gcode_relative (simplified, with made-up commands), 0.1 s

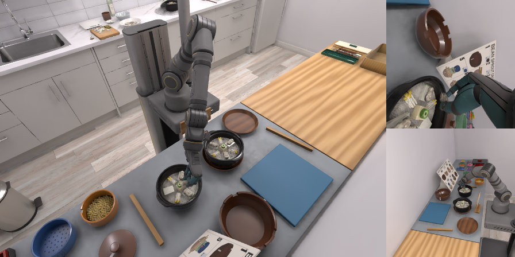R 458 -242 119, -14 -48 -87, 96 -29 0, 6, tips 13 26 105, 13 53 106, 5 37 59. Base. Camera 748 -408 727, -56 40 -72, 62 79 -5

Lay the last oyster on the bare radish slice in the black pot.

G91 G1 X-9.9 Y-12.1 Z-9.4 A0.0 B0.2 C-0.1 S0.0
